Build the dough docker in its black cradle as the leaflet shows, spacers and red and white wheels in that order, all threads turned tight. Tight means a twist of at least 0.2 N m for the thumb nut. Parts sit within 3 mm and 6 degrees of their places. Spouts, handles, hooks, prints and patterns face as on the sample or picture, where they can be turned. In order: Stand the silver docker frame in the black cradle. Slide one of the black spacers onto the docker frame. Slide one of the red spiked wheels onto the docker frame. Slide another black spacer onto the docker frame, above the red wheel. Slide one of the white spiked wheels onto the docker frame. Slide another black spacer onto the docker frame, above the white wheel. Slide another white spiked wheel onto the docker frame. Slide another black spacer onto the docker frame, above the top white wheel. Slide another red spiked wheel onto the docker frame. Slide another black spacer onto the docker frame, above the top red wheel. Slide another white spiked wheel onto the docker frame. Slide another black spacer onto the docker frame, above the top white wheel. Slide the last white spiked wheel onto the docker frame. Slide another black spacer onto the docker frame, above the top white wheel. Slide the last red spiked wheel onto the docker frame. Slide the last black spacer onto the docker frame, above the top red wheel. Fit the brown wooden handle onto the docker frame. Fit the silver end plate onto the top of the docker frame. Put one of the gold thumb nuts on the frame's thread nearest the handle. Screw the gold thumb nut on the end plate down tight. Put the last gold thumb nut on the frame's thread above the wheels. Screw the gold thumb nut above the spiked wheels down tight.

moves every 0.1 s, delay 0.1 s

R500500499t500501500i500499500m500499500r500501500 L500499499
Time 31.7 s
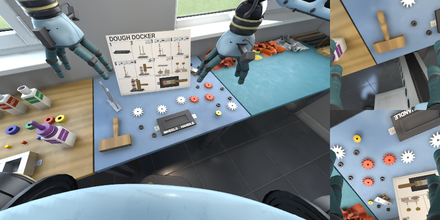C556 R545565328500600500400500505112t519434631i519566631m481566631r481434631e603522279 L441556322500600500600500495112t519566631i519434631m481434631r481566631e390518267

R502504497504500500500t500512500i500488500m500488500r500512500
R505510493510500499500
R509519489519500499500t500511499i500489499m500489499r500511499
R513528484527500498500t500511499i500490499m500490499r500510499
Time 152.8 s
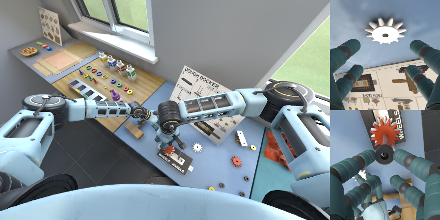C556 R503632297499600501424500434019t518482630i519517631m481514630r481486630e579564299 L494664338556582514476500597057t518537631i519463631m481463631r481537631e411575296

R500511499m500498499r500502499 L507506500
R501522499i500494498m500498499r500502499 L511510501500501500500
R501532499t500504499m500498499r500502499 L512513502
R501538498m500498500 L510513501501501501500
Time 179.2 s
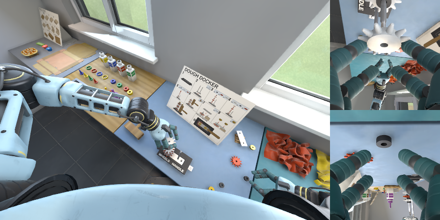C556 R609665261444574537445500417031t518476631i519524631m481524631r481476631e627551222 L508627293555582482532500595039t518527631i519471631m481484629r481516629e407553299

L499508499
hold
hold
hold
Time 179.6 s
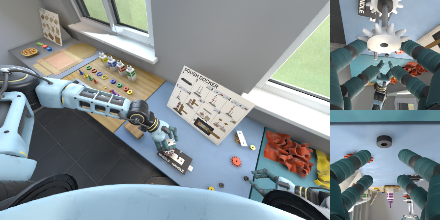C556 R609665261444574537445500417031t518476631i519524631m481524631r481476631e627551221 L507629293554582481533500595039t518527631i519471631m481484629r481516629e407554299

hold
R497502500503500505500 L499503499t500494499i500510498m500498500r500502500
R495505502506500510500 L499507499t500496500i500508499m500496501r500504501
R493509504510500514500 L499515499i500506499m500495501r500505501
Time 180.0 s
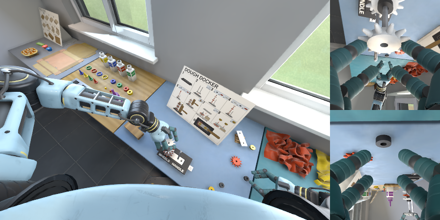C556 R608666261440570539445499417031t518476631i519524631m481524631r481476631e628553224 L508630293554582481532500595039t518527631i519471631m481483629r481518629e408555299

R493512506512500516500e500537541 L499522500
R494513506511500514500e497538535 L499527499t500496499
R494513504508501510500 L499527500
R495510501504501506500 L498521499
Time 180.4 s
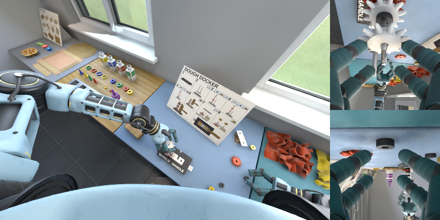C556 R606669263430554546445500417031t518476631i519524631m481524631r481476631e627565235 L507639293554582481532500595039t518527631i519471631m481479630r481521630e409559300

R496507500t500504500i500494499m500496500r500504500 L498514498
Ri500494499 L498507499
Rt500504500i500495500m500496500r500504500 L499503499
Rt500504500i500496500m500496500r500504500
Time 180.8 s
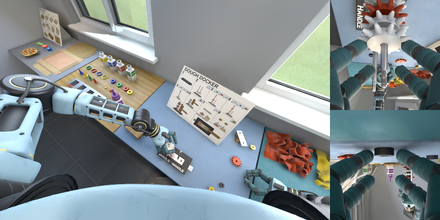C556 R605671264428551548444499417024t518480631i519520631m481520631r481479631e627569238 L508642293555582481533500595039t518527631i519471631m481479630r481521630e410561300

Rt500504500i500496500m500496500r500504500 Lm500499500r500501500
Rm500496500r500504500
Ri500494498m500496499r500503499 Lt500497499
Rt500502499r500503499
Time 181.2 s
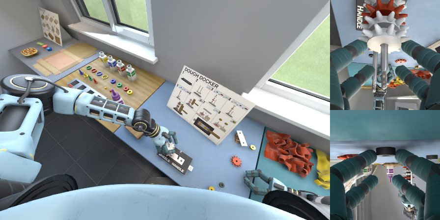C556 R606671264428551547444499417020t518483631i519519631m481516631r481483631e627569238 L508642293554582481532500595039t518527631i519471631m481478630r481522630e410561300

Rm500497499 Li500505499m500499500
Ri500495499 Lt500499500i500503500m500497501r500503501
Rt500502500m500499500 Lt500503500i500498500m500492501r500508501
Lt500506500i500495500m500489501r500511501
Lt500506501i500495500
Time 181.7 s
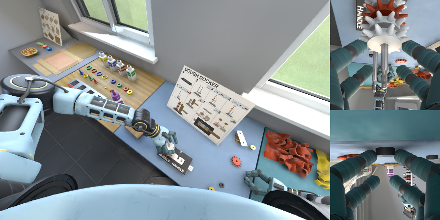C556 R606671264428551547444499417019t518483631i519518631m481514630r481485630e627569238 L508642293554582481532500595041t518528631i519471631m481474631r481526631e410561300

Lt500505500i500495500
Lt500502500
Li500499500
hold
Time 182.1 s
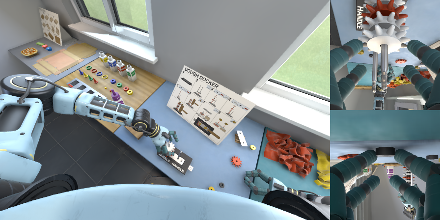C556 R606671264428551547444499417018t518483631i519518631m481514630r481485630e627569238 L508642293554582481532500595052t518534631i519466631m481467631r481533631e410561300

hold
hold
hold
L500499500
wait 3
R499497499 L497495500e499494500
R498493500 L494490501
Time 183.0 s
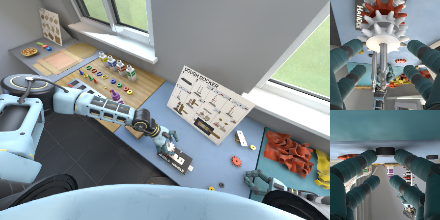C556 R606671264428551547444499417018t518483631i519518631m481514630r481485630e627568238 L508642294554582481532500595052t518534631i519466631m481467631r481533631e410561300

R493485502501497499500i500496499 L487482503
R485477504501492500500 L478477507t500495500i500505500m500505500r500495500
R470469509500484500500i500497500 L469478515501502501500
R456465515500476500500m500501500 L464485523501504502500t500495500i500505500m500505500r500495500
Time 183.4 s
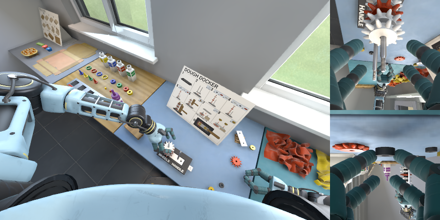C556 R600665265425551541452499413018t518483631i519518631m481514630r481485630e628562234 L501636296554582482533500595045t518530631i519469631m481470631r481530631e403556297

R442463522500469500500 L463499535502507505500t500495500i500505500m500505500r500495500
R433463526500463500500 L465513545503510507500t500498499i500504499
R428463529501460500500 L468526554504513508500t500498499i500504499m500504499r500496499
R427463529501459500500 L470532556504514509500t500498500
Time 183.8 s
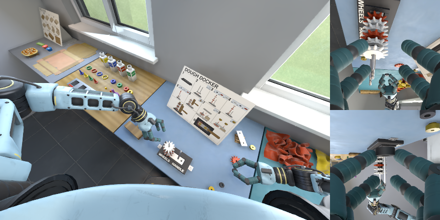C556 R578652273414551508490499400019t518483631i519518632m481514630r481485630e629557232 L489638311546586479543499590037t518527630i519474631m481474631r481526631e401557295

R427463529501459500500 L474530549504512508500i500503500m500502500r500498500
R426463528500460500500 L480524538504509507500t500501501i500499501m500499501r500501501
R425464527500460500500 L488515522t500500501i500499501
R423465526501460500500 L494507510503503502500
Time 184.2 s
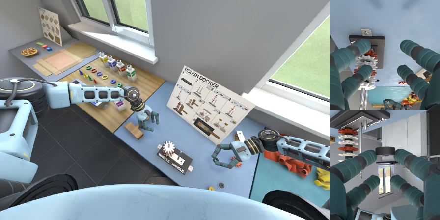C556 R553639281421551466539499408019t518483631i519518632m481515630r481485630e626564247 L481647325536590476554501584035t518526631i519474631m481475631r481525631e406561298

R422467525501460500500
R420470524501460500500
R418474522501461500500
R418478519501462500500
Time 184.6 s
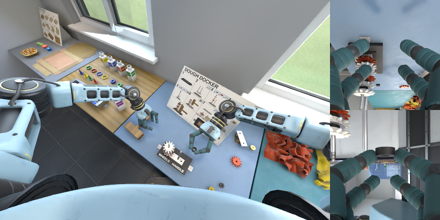C556 R526629289446551433578500437019t518483631i519518632m481515630r481485630e608572278 L481648326535591477555500584035t518525632i519474631m481474631r481526631e407562298

R428483513501468500500
R443488507500475500500
R466494502500485501500
hold
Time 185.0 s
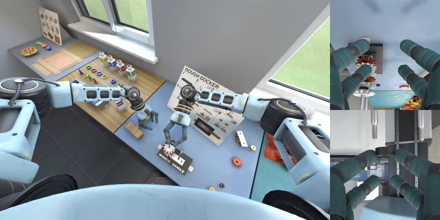C556 R506624292471551419594499466019t518483631i519518632m481515630r481485630e583575294 L481648325536591477555499584035t518525632i519474631m481474631r481526631e408561297

R497499498501499501500
hold
hold
hold
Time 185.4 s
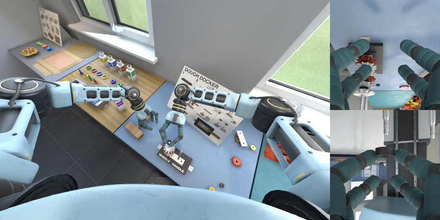C556 R504624292472551419595500468019t518483631i519518632m481515630r481485630e581575295 L481648325536591477555499584035t518525632i519474631m481474631r481526631e407561297

hold
R502501499
hold
hold
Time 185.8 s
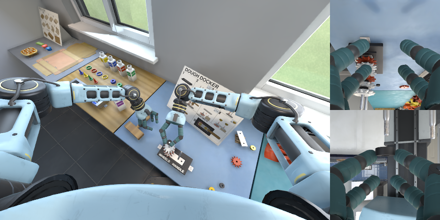C556 R505624292472551419595500467019t518483631i519518632m481515630r481485630e581575295 L481648325536591477555499584035t518525632i519474631m481474631r481526631e407561297

hold
hold
R501503499
R501506500
R501508499
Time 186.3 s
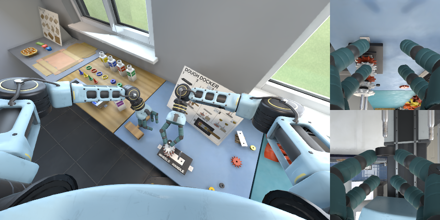C556 R505625293472551419594500467019t518483631i519518632m481515630r481485630e581575295 L481648325536591477555499584035t518525632i519474631m481474631r481526631e407561297

R500508499
R500508499
R500507499
R501505499
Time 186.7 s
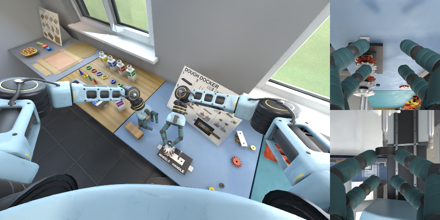C556 R505628293472551419594500467019t518483631i519518632m481515630r481485630e580577295 L481648325536591477555499584035t518525632i519474631m481474631r481526631e407561297

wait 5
R500499498
hold
hold
hold
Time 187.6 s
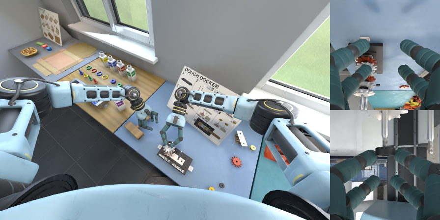C556 R505629293472551419594500467019t518483631i519518632m481515630r481485630e580577295 L481648325536591477555499584035t518525632i519474631m481474631r481526631e407561297

R501504499
R501511499
R501519499
R500524498
R500523498
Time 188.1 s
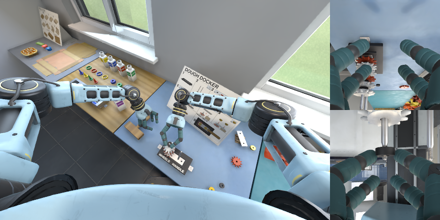C556 R505633293472551419595500467019t518483631i519518632m481515630r481485630e578579294 L481648325536591477555499584035t518525632i519474631m481474631r481526631e407561297

R501519498
R501512499
Ri499497499
Rt500501500i500499500
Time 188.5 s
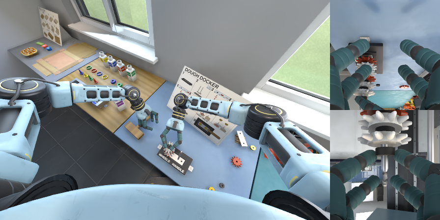C556 R505640293472551419595500467019t518483631i519518632m481515630r481485630e577582293 L481648325536591477555499584035t518525632i519474631m481474631r481526631e407561297

Rt500499500i500501500m500501500r500499500
Rt500497500i500503500m500504500r500496500
Rt500495500i500505500m500506500r500494500
Rt500494500i500505500m500507501r500494501
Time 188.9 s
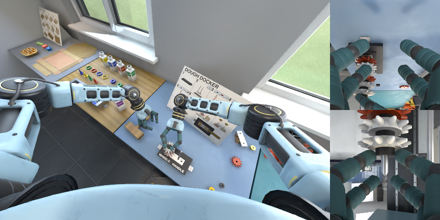C556 R505640293472551419594500467022t518481631i519520632m481517630r481483630e577582293 L481648325536591477555499584035t518525632i519474631m481474631r481526631e407561297

Rr500495501
Ri500502499m500504501r500496501
hold
hold
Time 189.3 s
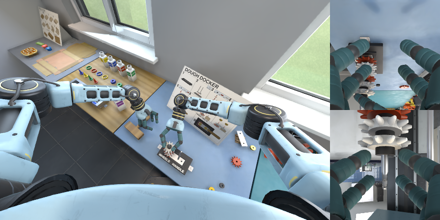C556 R505640293472551419594500467032t518476631i519524631m481523631r481477631e577582293 L481648325536591477555499584035t518525632i519474631m481474631r481526631e407561297

hold
R500493499e500494503
R501486499t500495500i500505500m500506500r500493500
R503474499500501499500t500487500i500513500m500514500r500486500
R508466500500503499500
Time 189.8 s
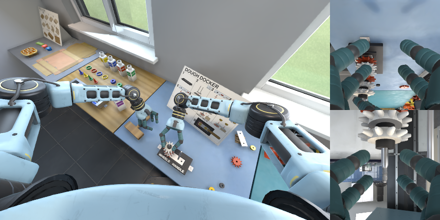C556 R506636293472552419594500467042t518471631i519529631m481528631r481471631e578579294 L481648325536591477555499584035t518525632i519474631m481474631r481526631e407561297

R521468500502509499500
R537477500503516499500
R557495498505525497500
R570510496506531496500
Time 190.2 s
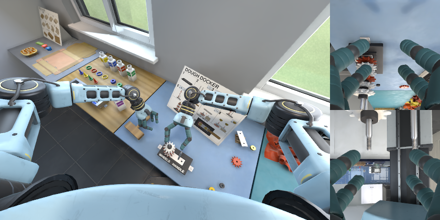C556 R516627293459556427587500451057t518463631i519537631m481537631r481464631e597573288 L481648325536591477555499584035t518525632i519474631m481474631r481526631e407561297

R577522492507533495500
R579528488507533494500
R578531486506533492500
R576533484505532491500
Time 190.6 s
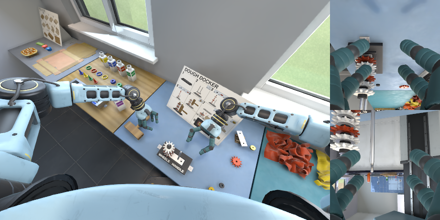C556 R542637292438564454560501420058t518463631i519537631m481537631r481463631e620568263 L481648326536591477555499584035t518525632i519474631m481474631r481526631e407561298

R575534484504532491500
R575534484503531491500
R575534485502531490500
R575534485502531490500
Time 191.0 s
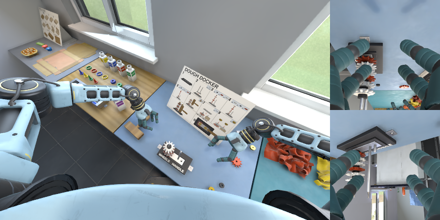C556 R569649288433572482525500403058t518463631i519537631m481537631r481463631e628561242 L481648326536591477555499584035t518525632i519474631m481474631r481526631e407562298

R575535485501532489500
R573534485500531489500
R563528487499526491500
R548522490499520493500
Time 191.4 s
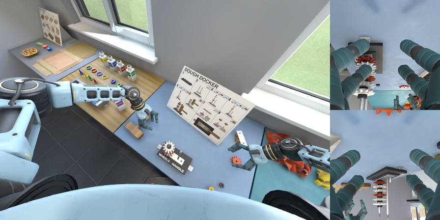C556 R594661284440580506489499401058t518463631i519537631m481537631r481463631e628557233 L481648326536591477555499584035t518525632i519474631m481474631r481526631e407562298

R528513495500512495500
R512506497
hold
hold
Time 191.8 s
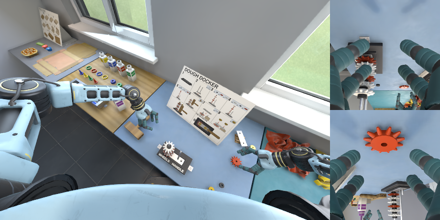C556 R602664283444582512478500402058t518463631i519537631m481537631r481463631e628556232 L481648326535591477555500584035t518525632i519474631m481474631r481526631e407562298

hold
R499499500500500500500
R498500500
R495502501
R492506501
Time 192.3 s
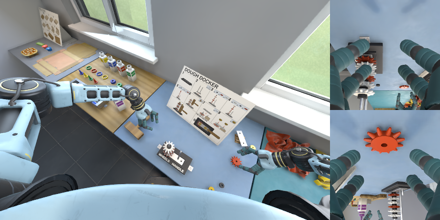C556 R602665283444582512478500402058t518463631i519537631m481537631r481463631e628556233 L481648326535591477555500584035t518525632i519474631m481474631r481526631e407562298

R489510502
R487513503500501500500
R489513502
R491512501
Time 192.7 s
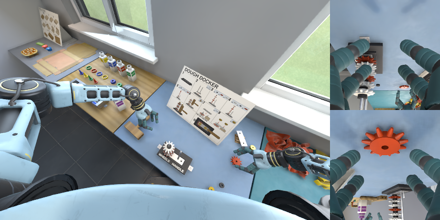C556 R598669284444582513478500403058t518463631i519537631m481537631r481463631e628559235 L481648326535591477555500584035t518525632i519474631m481474631r481526631e407562298

R495510500
R497507499t500506500i500494500m500494500r500506500
Rt500512500i500488500m500488500r500512500
R499501499t500512500i500488500m500488500r500512500
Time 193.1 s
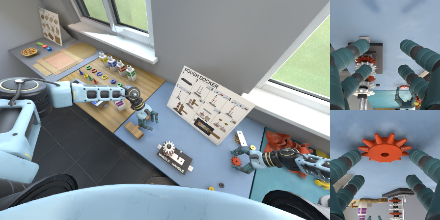C556 R597672284444582513477500403048t518468631i519532631m481532631r481468631e628561237 L481648326535591477555500584035t518525632i519474631m481474631r481526631e407562298

Rt501503500i500496500m500496500r500503500
Rt501509498i500487497m500488497r500512497
Rt501515496i500477494m500480494r500520494
Rt500518495i500474492m500478492r500523492
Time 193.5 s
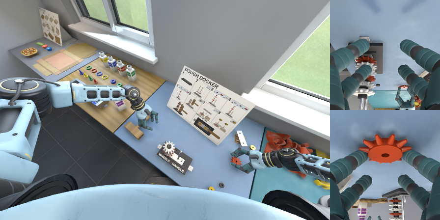C556 R597672284444582513477500403039t519473631i519528631m481518629r481482629e628561237 L481648326536591477555499584035t518525632i519474631m481474631r481526631e407562298

Rt500517495r500515495
Rm500494498r500506498
hold
Ri500475492m500499500r500501500
hold
Rt500516496i500476493r500501500
R499497499
R498493499500499500500t500515496i500477493m500500501r500500499
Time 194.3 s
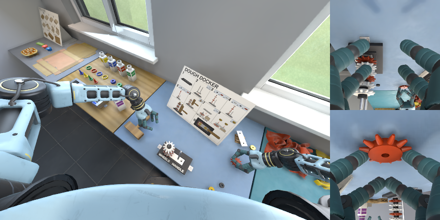C556 R597672284444582513477500403039t518473631i519528631m481507625r481493626e628561237 L481648326535591477555499584035t518525632i519474631m481474631r481526631e407562298

R493483500500497500500t500512496i500480494m500503501r500497501
R485474501500494500500t500508498i500487497m500510503r500490503
R470465501500489500500t500506499i500489498m500511503r500489504
R455458502500483500500t500508498i500487497m500506502r500494502
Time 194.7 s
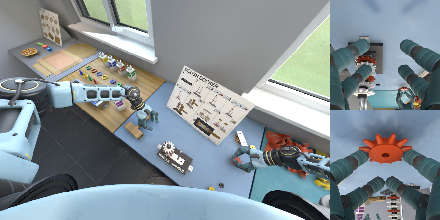C556 R594666284444582510482500402039t518473631i519529631m481512627r481488627e628557234 L481648326535591477555500584035t518525632i519474631m481474631r481526631e407562298

R441454503500477501500t500510498i500484496m500499500r500501500
R432453504500473501500t500512497i500481495m500494498r500506498
R427453504500471500500t500513496i500479494m500492497r500508497
R426453504500470500500t500515496i500476493m500492497r500508497
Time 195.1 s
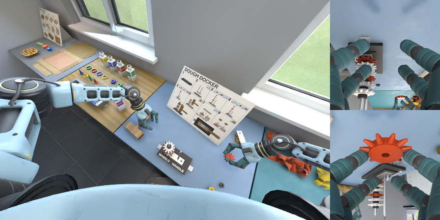C556 R573650285443582494509500400039t518473631i519528631m481513628r481487628e629557235 L481648326535591477555500584035t518525632i519474631m481474631r481526631e407562298

R425453504500470500500t500516495i500474492m500493497r500507497
R425454504500470501500
R423458503500470501500e481523567
R421464502500470501500m500499500e469523578
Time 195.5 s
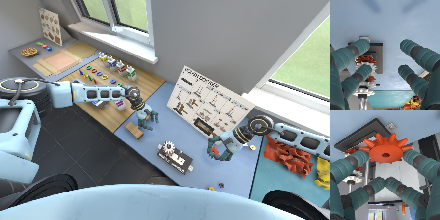C556 R547634286449582474544500410039t518474631i519529631m481507625r481493625e625564252 L481648326535591477555500584035t518525632i519474631m481474631r481526631e407562298

R419473501500469501500e454522585
R419482500500470501500e441520583
R429491499500474501500
R444497498500480501500
